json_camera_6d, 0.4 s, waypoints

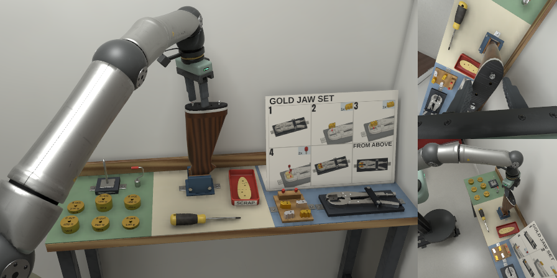R -30 -113 1182, 11 85 52, -61 -35 71, 50. Camera 821, -1 -86 -51
{"arm": {"position": [-0.030, -0.113, 1.182], "rotation": [-0.781, 0.397, -0.483, -0.615, -0.348, 0.708], "gripper": 0.050}}

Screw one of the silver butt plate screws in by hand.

{"arm": {"position": [-0.035, -0.121, 1.176], "rotation": [0.014, 0.518, -0.855, -0.997, 0.075, 0.029], "gripper": 0.018}}
